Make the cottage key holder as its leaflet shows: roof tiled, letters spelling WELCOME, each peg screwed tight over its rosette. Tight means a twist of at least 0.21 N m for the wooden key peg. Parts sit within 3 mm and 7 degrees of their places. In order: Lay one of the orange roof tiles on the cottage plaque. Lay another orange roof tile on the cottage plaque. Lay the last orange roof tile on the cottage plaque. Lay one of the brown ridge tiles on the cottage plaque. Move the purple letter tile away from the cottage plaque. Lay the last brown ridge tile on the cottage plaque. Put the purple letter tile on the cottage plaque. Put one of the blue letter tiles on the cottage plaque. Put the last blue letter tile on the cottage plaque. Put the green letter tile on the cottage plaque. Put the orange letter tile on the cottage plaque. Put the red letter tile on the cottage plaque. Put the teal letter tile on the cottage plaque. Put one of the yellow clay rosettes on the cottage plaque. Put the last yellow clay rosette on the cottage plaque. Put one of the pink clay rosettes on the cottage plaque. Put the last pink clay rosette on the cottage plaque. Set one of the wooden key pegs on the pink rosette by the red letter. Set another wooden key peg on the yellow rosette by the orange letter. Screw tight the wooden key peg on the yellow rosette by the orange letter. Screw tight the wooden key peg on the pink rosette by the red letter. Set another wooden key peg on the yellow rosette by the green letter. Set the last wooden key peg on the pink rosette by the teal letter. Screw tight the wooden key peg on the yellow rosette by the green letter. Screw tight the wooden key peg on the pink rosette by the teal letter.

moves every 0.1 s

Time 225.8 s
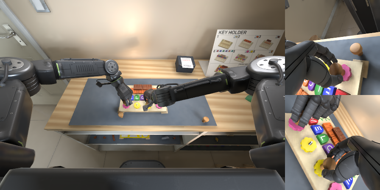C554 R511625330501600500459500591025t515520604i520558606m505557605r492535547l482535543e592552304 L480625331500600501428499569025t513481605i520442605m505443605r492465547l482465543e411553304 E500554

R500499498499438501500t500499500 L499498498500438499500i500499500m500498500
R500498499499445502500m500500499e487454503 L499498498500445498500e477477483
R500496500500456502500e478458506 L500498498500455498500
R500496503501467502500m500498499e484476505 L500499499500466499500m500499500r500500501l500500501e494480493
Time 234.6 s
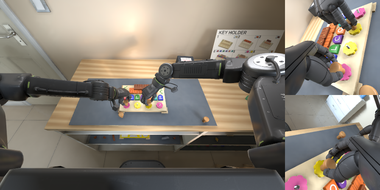C554 R512625331501600500408501461018t512523604i521553605m506555605r492533549l482533544e589552306 L480625331499600500430499429018t517475604i519443605m503446604r492466548l482467544e398551294 E500554

R501499499500523501500t506534484r500501499l500501499 L502499498500523500500t497470486
R500499500500516501500 L502499498500517500500
R501499499500497500500 L501499499500497500500t495471486r500499499l500499499
hold
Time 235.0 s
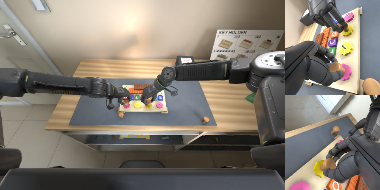C554 R512625331500600500404500473018t512523604i522553605m506555605r492534548l482534544e592550305 L480625331499600500421499438017t518475604i519443605m503447604r492465548l482466543e398547294 E500554

Rt507534484i496483493r499501499l500501499 Lt493471486
hold
hold
R501500499500504500500 L502500498500501500500t494478491i499511496m501509496r500499500
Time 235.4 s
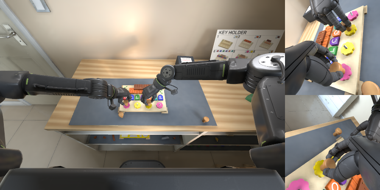C554 R512625331500600500405500468018t513523604i522553605m505555605r491535547l482535543e591551305 L480625331499600500425499434018t517475604i520443605m503446604r492465547l482465543e398549294 E500554

R501500499501510501500r500501499 L502500498500502500500t498494498i500503499m501503499r500499500
R501499499501519501500e506487497 Lt500501500i500499500m500499500r500501500e502499503
R501499499501526501500 Lt500501500i500498500m500499500r500501500
R501500499500531500500 L502500498500501500500t500501500i500498500m500498500
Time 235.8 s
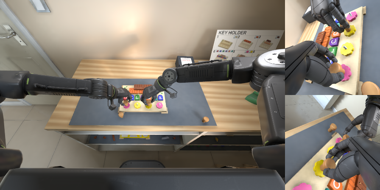C554 R512625331500600501401500489018t512523604i522553605m506555605r491536547l482535543e592548304 L480625331499600500424499436023t518478604i520441605m503444605r492465547l482465543e398549294 E500554

R501500499500533500500e495469500 L501500498
R500500500500532500500e488466502 Li500500501
R501500500500529500500e486467502 Li500502500
R501500498499528500500e495486500
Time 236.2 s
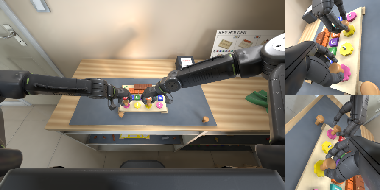C554 R512625331501600500403500523018t511523604i523553605m506555605r491536547l482535543e590537305 L480625331499600500423499436023t518478604i520441605m503443605r492465547l482465543e398549294 E500554

R500500498499529501500t510534484i495482493
R500500499500531501500 Lm500501499
R501500500501533501500 L501499499
R501500501501529500500t514533484i494486494
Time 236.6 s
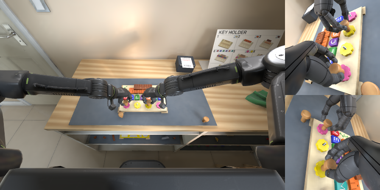C554 R511625330500600499415500553017t508524604i523551605m506556605r491536547l482535543e595543303 L480625331499600500423499436023t518478604i520442605m503443604r492465547l482465543e398549294 E500554

R501499498500492500500
Lm500501500
hold
hold
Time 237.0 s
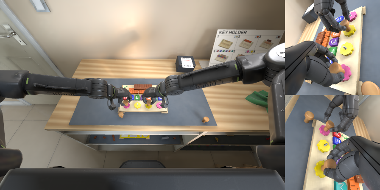C554 R512625330500600499410500544018t512524604i519554605m505556605r491536547l482535543e594541303 L480625331499600500423499436023t518478604i520442605m503443604r492465547l482465543e398549294 E500554

R501500499
Rt506519494i499490497m500489497 L501499498500501500500t499502499i500499500m500498500
R501500499500499500500t500502500i500499500m500499500 L501500498500502500500
R501500499501497500500t499499500i500501500m500501500 L501500499501504499500t499502500m500498500
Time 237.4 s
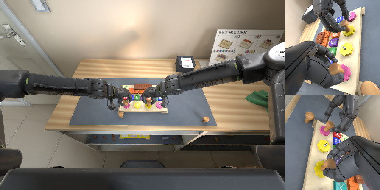C554 R512625330500600499409500542021t512522604i520555606m505557606r491536547l482535543e594541303 L480625331499600500422499437026t517480603i520441605m503442604r492465547l482465543e398549294 E500554

R501500500501496500500t499499500i499501500m500501500e498501501 L500500499501505499500t499503501m501499501r500500502l500500501
R501500500501495500500t500498499i499502499m500501499e498501501 L500499499500506500500t497502501i500499500m502499501r500501505l500501503
R501500500500493500500t500498500i499502500m500502500e498499501 L500499498500508500500t497501501m502499501l501502503
R501500499504490498500t500493500i500506500m500507500r500499502l500500501e498501501 L501499498500512500500t497500500i500499500l501501504
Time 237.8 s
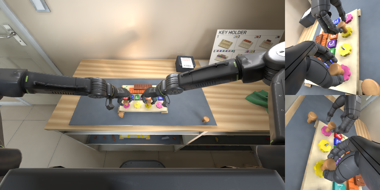C554 R512625330500600500407500536026t512520604i519558606m505560605r491536547l482535543e594541303 L480625331500600500418500443029t515482604i520440605m505440605r492466552l482467546e398547294 E500554

R500500498512485496500t500495500i501507500m500505500r500499505l500498504 L501500497500517500500t498500500m501499500r500500502e505492504
R500500497521482494500i501504500m500502500r500499504l500499503 L500499498500522500500l500500503e504497503
R500500495526480494500t501500500m500499500l501498503 L501499498500524500500r500500502
R500500495529478496500i500499500r500500502l501499503 L500499499500527500500e503503503
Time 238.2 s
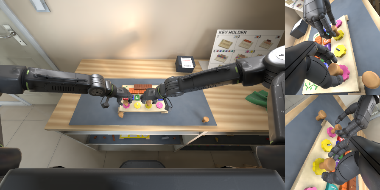C554 R512625330504597522402500517034t512516604i520563606m505563605r491534551l482533547e595543303 L480625330500600500407500464030t513482604i520440605m505439605r492466554l482467549e399545295 E500554

R501501495529475498500 L501499499500530500500r500500502l500500501
R502501495530470500500r500500502 L501499499500537500500
R503502495529464503500r500500502l500500501 L501499498500544500500
R503502496525465504500l500500501 L501498498500542499500
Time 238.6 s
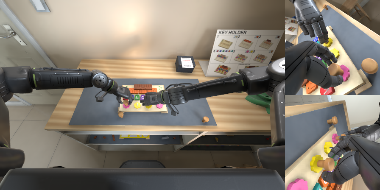C554 R512625330491585552402500483033t513516604i520562606m505563605r492534554l482533549e600549299 L480625330499600500400499504030t513482604i520440605m505439605r492466555l482467550e400550296 E500554

R503501497516476503500r500500502l500500501 L501498498500530498500
hold
hold
L500499499500501500500
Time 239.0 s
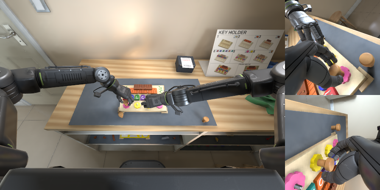C554 R512625330480579558405500468033t513516604i520562606m505563605r492534555l482533550e602549298 L480625330501600500403500523030t513482604i520440605m505439605r492466555l482467550e402554297 E500554

hold
R500500499t500501500i500497500m500498500 Lt499498500m500502500
R499500499500502500500t500507500i500492500m500492500 L499500501500501501500t499492500i500506500m500508500
R498500499500504501500t500511500i500489500m500488500 L498500502500503501500t500495500i500504501m500504500
Ri500494500m500495500 Lt501489497i499504499m500503498r500500499l500500499
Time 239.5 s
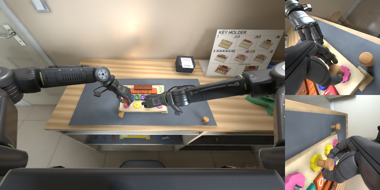C554 R512625330481579558405500469023t513521604i520557606m505556606r492534555l482533550e603550298 L480625331500600500403500524023t513479605i520444605m505443606r492466555l482467550e403554298 E500554

R499500499t500503499i500496499m500498499 Lt502478492i498507497m499509495r500500497l500500498
R499500500500501500500t502517495i498491497m500493496r500500498l500501499 L500500500500501500500t503469486i498513495m499515493l501500498
Rt504529488i497484494m500486493l501500498 Lt502471487l501500498
R500499499t504534484i497482493m499484492r500500498l501500498 Lt502470486i498515495m500518493r500500498l501499498
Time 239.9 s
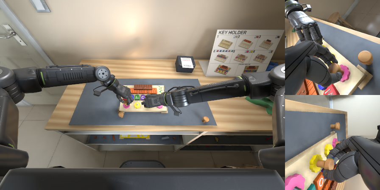C554 R512625330482579559404500471021t512521604i520555606m505555605r492534554l482533549e603551297 L479625331500600500404500526019t514475604i520445604m505443604r492466553l482467548e403555298 E500554

R500499499500501500500t505535484i497481493m499484493r500500498l501500498 L501499500500501500500r500500498l500500498
R499499498500505500500r500500498l501500498 L501499500500505500500r499500498l500500498
R498499498500510500500t505533485r500500498 L501500500500510500500r499500498l500500498
R498499498500515500500r500500498l500500498 L501500500500515500500e511502508
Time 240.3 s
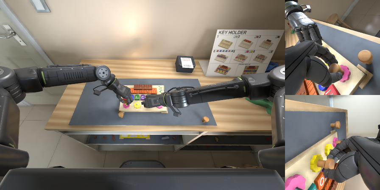C554 R512625330484579559403500474019t511522604i519555606m505554605r492534552l483533547e604553297 L479625331500600500404500529018t514475604i519446604m506443605r492466550l482467545e404555298 E500554

R498499498500519501500 L501500499500518500500t500470486r500499498l500499498
R498499499501520501500t507534484r500500498l500500498 L501500499500520500500
R498498499501521501500 L501500499500521500500
R498498500501521500500i498483493r500501498l500501499 L500500499500522500500
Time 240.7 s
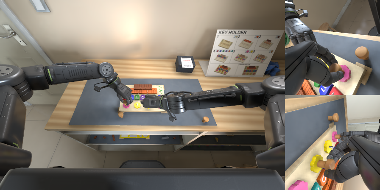C554 R511626330498579561400500496019t509522604i519553605m505554605r492534550l482533544e604562295 L480625331500600500413500550018t518475604i519445604m506445604r492465548l482466543e407556301 E500554

R498498500500522500500 L500500498500522500500t495469485m499515493r500499499l500499499
R498497499500522500500 L500500498500521500500
R498497499501521500500t511533484i497485494r500501499l500501499 L500500498500521500500t492470486e517501510
R499497498501516500500 L500499499500516500500
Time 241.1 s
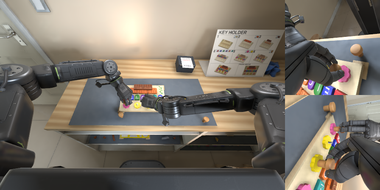C554 R511626330512579560402500520018t508523604i521552605m505554605r492535548l482534544e601569296 L480625331500600500427500569016t520474603i519447604m505446604r492465547l482465542e412557303 E500554

Rt512532485r500501499 Lt491471486i499512496r500499499
hold
L501500499t489471486
Rt513531486m499485494
Lt488471486i499511496
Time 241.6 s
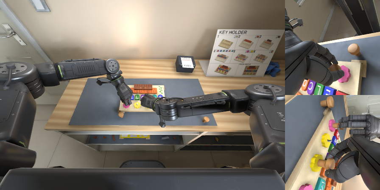C554 R512625330517579559404500527018t509523604i521553605m505554605r492536547l482535543e599571296 L479625331500600499433500574015t520474603i519447604m504446604r492464547l482465542e414556304 E500554

R500498498500500501500t508518494i498492497m500492497 L501500499500499500500t495483494i500506498m500508497
R500499498500498501500t500502500i500499500m500499500 L501500499500498500500t499498500i500501500m500501500
R500499498500496501500t499499500i500501500m500501500 L501499500501496501500t500501500i500499500m500499500
R500500498500495500500t500499500m500501500 L500500500501495501500t499501500i499498500m500498500
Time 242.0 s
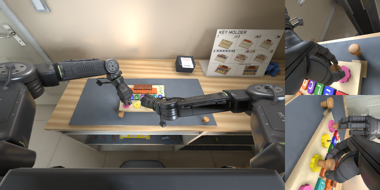C554 R511625330515579560403500525022t508521604i521555606m505556605r492536547l482535543e599570296 L479625331499600500431500572019t521476604i520446604m504444605r492464547l482465542e413557304 E500554

R501500498500493500500t500499499i500501499m500502499 L500500500501493500500t499501500i499498500m500498500
R501499498500491500500t500498499i500502499m500502499 L501500501500491500500t499502500i500497500m500498500
R502499498500486500500t502493500i499507500m500508500r500499502l500499502 L501499500500486500500t498503500i500497500m500497500
R503499499500478500500t503495500i499508500r500499503l500499504e511476498 L501499500500478500500t498503500i500497500m500498500
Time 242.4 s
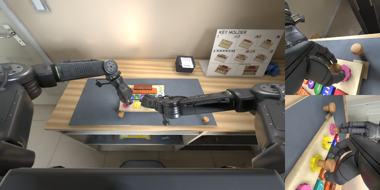C554 R511625330508579561401500513031t509517604i521560605m505561605r492535549l482534544e601568295 L480625331499600500423500564025t520479604i519442604m504441605r492464547l482465542e412557303 E500554

R503499499500470500500t504497501i499505501m500503501 L500499499500470500500t499502499i500499500m500499500
R504498500500463500500t503500500i500501500r500499505 L500500499500464500500t499502500i500501500r500501501l500500501e477492485
R503498499500466500500i500499500m500499500l500500501 L500499499500466500500t497502500i500501500m501500500r500501504l501502502
R503497501500477500500t501501501r500499504l500500501 L500499499501477499500t495502501i501499501r500501503l500502504
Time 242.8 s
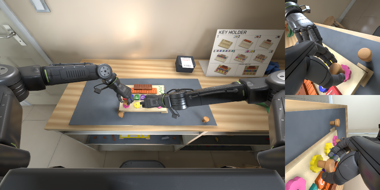C554 R511625330485578560403500476034t512516604i520562605m505562605r492534554l482534547e604556296 L480625331499600499405499531027t518481604i519442604m505441605r492465549l482466544e405555300 E500554

Rl500500501 Lt495501501m501499501r500501505l500501503
Rt500501500l500500501 Lt496501501r500501504l500499504
Rl501499503 L500499499500499500500i500499500r500501504l501500504
Rl501499502
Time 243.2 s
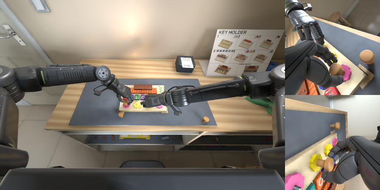C554 R512625330482579559404500471033t513517604i520562605m505562605r492534555l482533549e603551297 L480625331500600500403500526030t513482605i520440605m505440605r492466553l482466548e403554298 E500554

R501500498 Lr500500502l500501502
Rt500502500i500498500m500498500 Lt499497500i500502500m500503500
Rt500507500i500493500m500492500 L500500499500501500500t499494500i500508500m500506500
R500500498499502500500t500509500i500491500m500491500 L500500498500502500500t500494500i500505500
Rt501508499i499496500m500496499 Lt500494500i500505500m500506500
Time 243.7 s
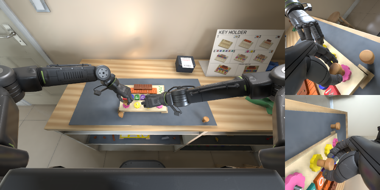C554 R512625330482579559404500471023t512521604i520557606m505557606r492534555l482533550e603551297 L480625331499600500403500526023t512479605i520444606m505443606r492466555l482467550e403554298 E500554

Rt502518494i498492497m500493496r500500498l500500498 L499499498500502500500t501488497i499505499m500506498r500500499l500500499
Rt504530487i498486495m500487493 Lt503475491i498511496m500511494r500500498l501500498
Rt504531486i498484494m500485493r500500497l501500498 Lt504465483i497517493m499517491r500500497
Rt505532486i498483494m499484493l501500498 Lt503472488i498514495m499514493l501500498
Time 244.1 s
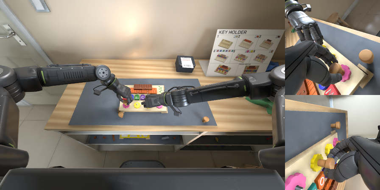C554 R512625330483579559404500473019t512524604i520556605m506556604r492534553l482533548e603552297 L479625331499600500404500528020t512477605i520445605m505444605r492466554l482467549e403554298 E500554

Rr500500498 Lt503477491i499512496m500512495r500500498l500500498
R499499498500504501500r500500498l500500498 L500499499501504499500r500500498l500500498
R498499498500509501500r500500498l500500498 L500499499501509499500t504475490i498513496m500513495r500500498l500500498
R498499498500514500500 L500499498500514500500t503472488i498514495m499514494r500500498
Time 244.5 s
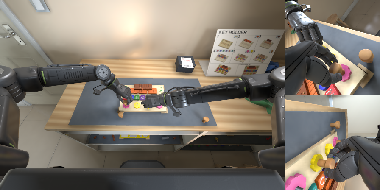C554 R512625330485579559403500476019t511524604i520555605m504556604r492533551l483533545e604554296 L479625331500600500405500531020t513477604i520445605m505444605r492466551l482467546e403555298 E500554

R498498498501517500500t506532485r500500498l500501498 L500499498500516500500t503470487i498515495m499515494r500500498l500499498
R498498498501518500500 L500499498500518500500t502469486i498516494m500515493r500500498
R498498499501519501500 L500499499500518500500t502467485i497517494m500516493l500499498
R498498499500519501500r499501499l500501499 L500499498500519500500i497516494r499499498e515501510
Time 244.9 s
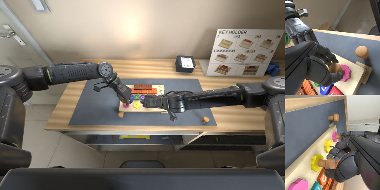C554 R512625330495579561400500492018t510524604i521554604m504556604r492533549l482534544e604562294 L479625331500600500411500546019t515476604i521445605m505445605r492466549l482466544e407556300 E500554

R498497499500520501500 L500499498500519500500t500468485l500499499
R498497499501520500500t510532484i497486495m500485494 L500499498500519500500
R498497499501519500500 L500499498500518500500
R498497498501514500500r500501499l500501500 L500499498500514500500t496468485i497517494m501513493r500499500
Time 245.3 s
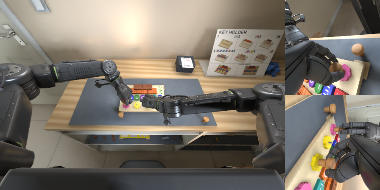C554 R511626330510579560401500516017t509525603i522554604m504556604r491534548l482535543e602569295 L479625331500600500424500565017t519476604i520445605m504447605r491465547l482465543e411557303 E500554

hold
Rt511531485i496485494m501484493r500501499 Lt492468485
hold
R499497497
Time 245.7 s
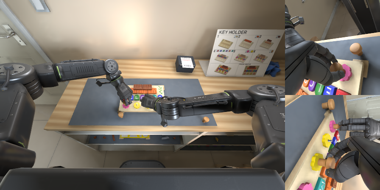C554 R511626330514579560403500523017t509525604i522554604m506556604r492536547l482535543e600570295 L479625331500600500429500570017t520476604i519444605m504447604r492464547l482465543e412557303 E500554

Rt512531485r500501500 Lt490468484i498518493m500512494r500499499
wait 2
Rt513532484 L499499498t489468484m501512494
hold
Lt488469484
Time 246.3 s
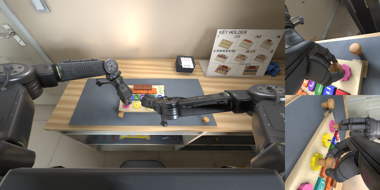C554 R511626330514579560403500523017t510525604i522554604m506556604r492536547l482535543e600570295 L479625331500600500429500570018t518476604i519444605m504446605r492464547l482465543e412557303 E500554

L500499498
hold
Rt514532484i496484494
hold
R499498497t509519493i497491497m499491497 L500499498501500501500t496482494i499510497m501508497
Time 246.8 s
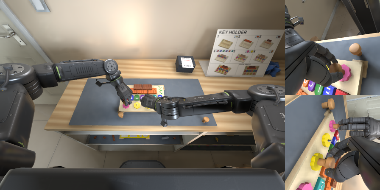C554 R512625330514579560403500523017t510525604i522554605m506556604r492536547l482535543e600570295 L479625331500600500429500570018t516476604i519445605m504446605r492464547l482465543e412557303 E500554

R500499497500498500500t500502500i499499500m500499500 L500499498501499501500t499498500i500501500m500501500
R500500497500496500500t499499500i500501500m500501500 L500499498501497501500t500501500i500499500m500499500
R501500498500495500500t500499500i500502500m500501500 L500499498501496500500t499501500i500498500m500498500
R500500498500493500500t500499499i500502499m500501499 L500499498500494500500t499501500i500498500m500498500
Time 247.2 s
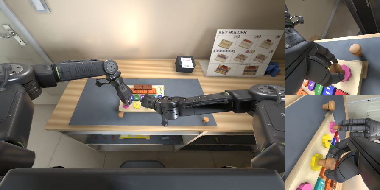C554 R511626330512579560402500519022t509523604i523556605m506558605r492536547l482535543e601570295 L479625331499600501427499568023t517479605i519443605m504444605r492464547l482465543e411557303 E500554

R500499498500491501500t501498500i499502500m500502500 L500500498500492500500t499501500i500497500m500498500
R501499497500487501500t502493500i499506500m500506500r500499502l500499501 L500500498500487500500t499503499i500497500m500496500
R502499498500479500500t503493500i498506500m500506500r500499503l500498504 L500500498500480500500t500503499i500499500m500497500e487496492
R503499498500472500500t503496500i499503500m500503500l500499503 L500499499500473500500m500499500
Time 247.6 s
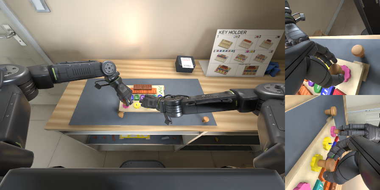C554 R511626329503579561400500506033t511517604i521561605m506563605r492535549l482534544e603567294 L479625331499600500418499558029t516481604i520440605m504440605r492464547l482465543e409556302 E500554

R503498500500466500500m500499500r500499505l501499504 L500499499501467499500t499501500r500501503l500500501
R503497500500469500500t501501501i499500501l501499503 L500499499501470499500t497500501i500499500m501500500l500502505
R502497501r500499504 L500499499500479499500m501499500r500502506l500501503
R501498500499490500500 Lm501499500
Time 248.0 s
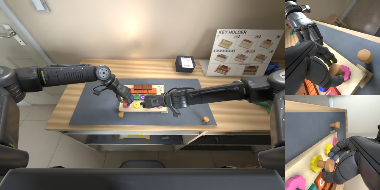C554 R511625330483579559404500472034t513516605i520562605m506562605r492534554l482533549e604554296 L479625331499600501404499528030t514482605i520440605m504440605r492465550l482467546e403554298 E500554

R501499500499497500500l500500501 Lt499500500r500500503l500500501
Rr500500501l500500501 Lt499500500r500500502
Lr500500502
Rt500503500i500497500m500499501 Lt499497500i500502500m500502500l501501503
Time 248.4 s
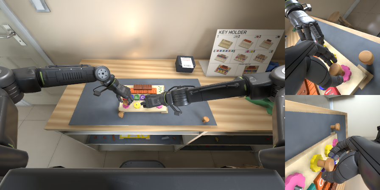C554 R512625330481579558405500470033t513517605i520562606m506562605r492534555l482533550e604552297 L479625331500600500403500525030t513482605i520439605m505440605r492466555l482467547e403554298 E500554

R500499499500501500500t500509500i500491500m500493501 L500499498500501500500t500494500i500508500m500508500r500500501
R500499500501502500500t500509500i500491500m500491500 L500499499500502500500i500506500m500505500
Rt501510498i500495499m499495499r500500499 Lt500499500i500505500m500505500
Rt502521492i498490496m499492496r500500498l500500498 L500500499t500494498i500503499
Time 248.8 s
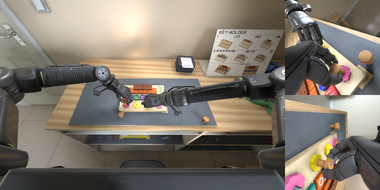C554 R512625330482579559404500471022t513522605i520557606m506557606r492534555l482533550e604553296 L479624331500600500404500527023t513480605i520445606m505444606r492466555l482468550e403554298 E500554

Rt503532485i497484493m499487493r500500497 Lt502480494i499509497m500509496r500500498l500499499
Rt504532485i497482494m499485493l501500498 Lt503468487i498514495m500514493l500500498
Rt504532485i498480493m499484493r500500498l501501498 Lt504465484i498516494m500516492r500500497
R499499499500501500500r500500498 Li498517494m499517492l501500498
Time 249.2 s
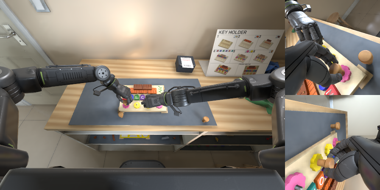C554 R512625330482579559404500471019t513525604i521557605m504556605r492534552l483533547e604553296 L479625331500600500404500527019t513477604i520446605m506445605r492466553l482467548e403555298 E500554

R498499499500505500500m500485493r500500498l500500498 L500499499500503500500r500500498l501499498
R498499498500510500500r500500498l500500498 L500499498500507500500r500500498
R498499498500514500500 L500499499500511500500r500500498l500500498e508501506
R498499498500517501500t505533484i496483494r500500498l500500498 L501499499500513500500
